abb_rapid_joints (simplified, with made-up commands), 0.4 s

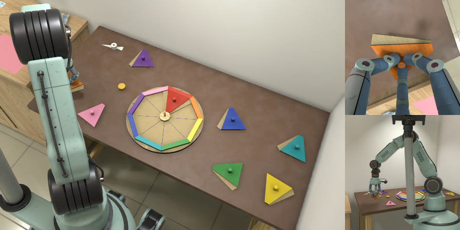R joints -46 18 109 -10 46 -62, 297 330 89, 0 1 -100, -42 91 1, 9, tips 0 -14 146, 10 5 147, -11 6 146. Torso joints 187. Base. Camera -188 -351 1025, 48 24 -84, 45 -89 0
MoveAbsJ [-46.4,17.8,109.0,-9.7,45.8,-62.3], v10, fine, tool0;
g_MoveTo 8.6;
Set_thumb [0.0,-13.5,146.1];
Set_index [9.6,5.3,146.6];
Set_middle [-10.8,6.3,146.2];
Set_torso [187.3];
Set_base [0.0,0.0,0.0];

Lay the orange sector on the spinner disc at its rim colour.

MoveAbsJ [-33.5,11.6,115.8,-5.9,44.3,-69.3], v300, fine, tool0;
g_MoveTo 0.0;
Set_thumb [0.0,-7.5,143.1];
Set_index [0.6,0.3,141.7];
Set_middle [-2.8,2.2,142.2];
Set_base [0.1,0.0,0.0];
